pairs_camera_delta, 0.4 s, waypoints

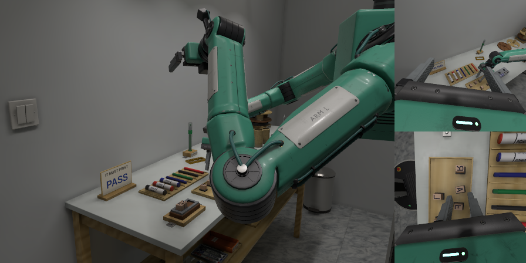R 61 150 1268, -16 98 -15, -93 -9 37, 32. L -16 -181 897, -38 18 91, 92 -3 39, 110. Camera 1377, 1 -97 -24

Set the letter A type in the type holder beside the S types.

R: position x=-6 y=+46 z=-8 rotation rx=-0.1 ry=-0.5 rz=-0.2 | L: position x=+0 y=+0 z=+0
